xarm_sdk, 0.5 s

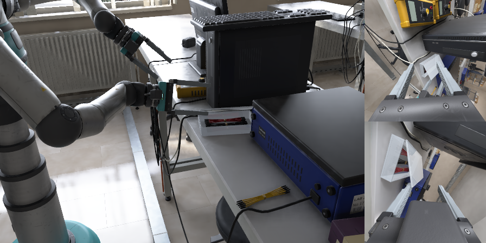R 560 -111 943, 98 -11 -18, 20 30 93, 69. L 475 87 987, 70 -27 -67, 65 -15 74, 60. Camera 286 -958 1327, 21 87 -46, 97 -25 -4
right.set_servo_cartesian([560.1, -111.3, 942.5, 100.7, 18.2, 87.2])
right.set_gripper_position(735)
left.set_servo_cartesian([475.3, 86.9, 986.7, 131.9, 4.4, 72.6])
left.set_gripper_position(640)

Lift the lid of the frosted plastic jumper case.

right.set_servo_cartesian([573.4, -68.0, 976.8, 110.7, 5.3, 103.6])
right.set_gripper_position(586)
left.set_servo_cartesian([475.1, 86.9, 986.6, 131.9, 4.3, 72.6])
